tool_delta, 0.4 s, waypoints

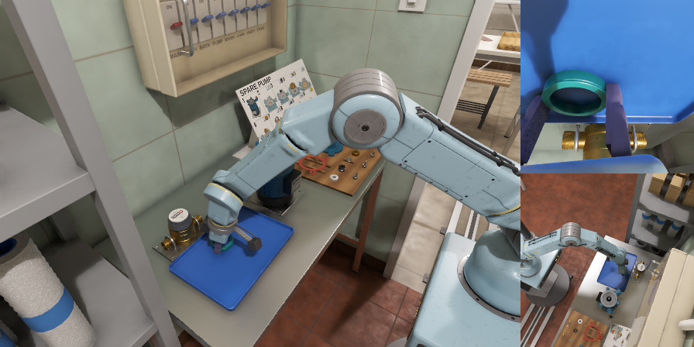R -123 603 515, -21 98 6, -25 0 -97, 59. Camera 625, -2 59 81, 100 3 0

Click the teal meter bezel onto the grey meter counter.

R499500496500500500490
